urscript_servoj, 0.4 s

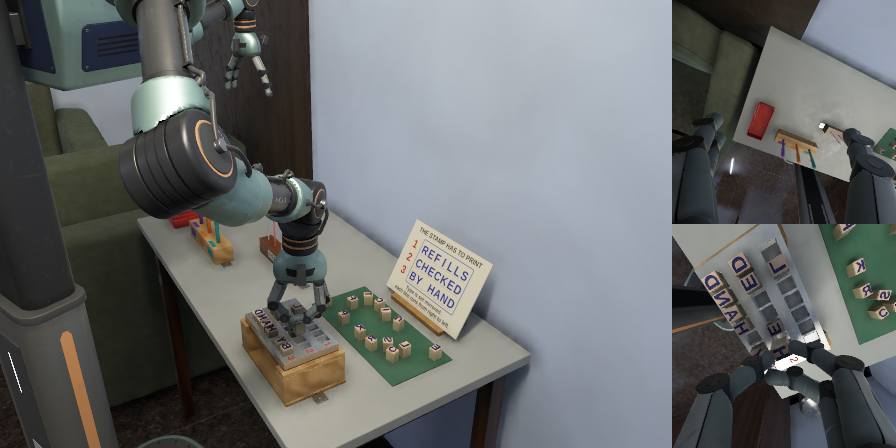R joints -47 40 117 30 -66 63, 179 -365 131, -1 2 -100, 70 -71 -2, 2, tips 0 -19 145, 12 13 145, -12 -12 128. L joints 53 0 54 0 -108 90, 656 237 375, 0 0 -100, 0 -100 0, 126, tips 0 75 145, 12 -74 147, -12 -74 147. Torso joints 922. Base. Camera -433 -934 733, 70 56 -44, 62 -78 -1
servoj([-0.8120, 0.6959, 2.0345, 0.5320, -1.1473, 1.1000]) # right
rq_move(251) # right
set_thumb([0.000, -0.019, 0.145]) # right
set_index([0.012, 0.013, 0.145]) # right
set_middle([-0.012, -0.012, 0.128]) # right
servoj([0.9294, -0.0001, 0.9499, -0.0015, -1.8796, 1.5709]) # left
rq_move(0) # left
set_thumb([0.000, 0.075, 0.145]) # left
set_index([0.012, -0.074, 0.147]) # left
set_middle([-0.012, -0.074, 0.147]) # left
set_torso([0.922])
set_base([0.000, 0.000, 0.0000])

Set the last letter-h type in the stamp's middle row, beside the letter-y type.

servoj([-0.7991, 0.6720, 2.0162, 0.5239, -1.1513, 1.0689]) # right
rq_move(254) # right
set_thumb([0.000, -0.015, 0.144]) # right
set_index([0.012, 0.009, 0.144]) # right
servoj([0.9285, 0.0000, 0.9515, -0.0012, -1.8803, 1.5708]) # left
set_base([0.000, 0.000, -0.0001])
